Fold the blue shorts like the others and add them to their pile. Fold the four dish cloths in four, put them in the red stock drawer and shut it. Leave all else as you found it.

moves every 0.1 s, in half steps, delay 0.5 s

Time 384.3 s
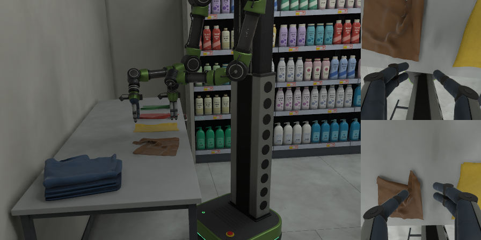C518 R431632677500600498493502600049t500466646i512532646m488532647e512566721 L485632681500600498493502600049t500534645i512468646m488468646e568565638

hold
hold
L502500499
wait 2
R501500497 L499504496
R499500496 L495510491t500499500m500501500
R496502493500502500500 L490518482
R493504492 L485526475t500499500m500500501
R490508489 L478534467t500496500i500503500m500503500
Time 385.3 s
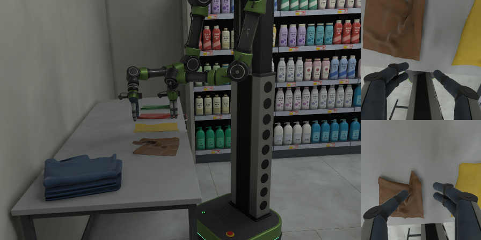C518 R431630676500600500493500600049t500466646i512532646m488532647e511566721 L485630680500600500493500600049t500534645i512468646m488468646e568565638

R487510487500502500500 L475542462t500498500i500502500m500502500
R484510484 L472546459t500495499i500504500m500504499
R484510484 L471548457t500499500i500502500m500502500
R484510484500502500500 L469546458t500497500i500502500m500503500
R485510486 L472546459t500500501m500501500
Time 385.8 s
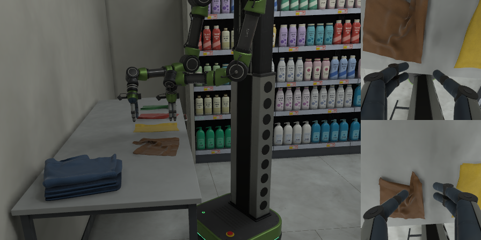C518 R430631675500600500494500600049t500466646i512532646m488532647e510565720 L482634676500600500493500600047t500533645i512468646m488468647e566565638

R487508487501502502500 L473540463t500497500i500502500m500502500
R490508489501502502500 L478536467t500499500i500500501m500501500
R492504490 L483526474t500501500i500501500m500500501
R496502493 L489520480t500501500m500499500
R499500496 L494510487
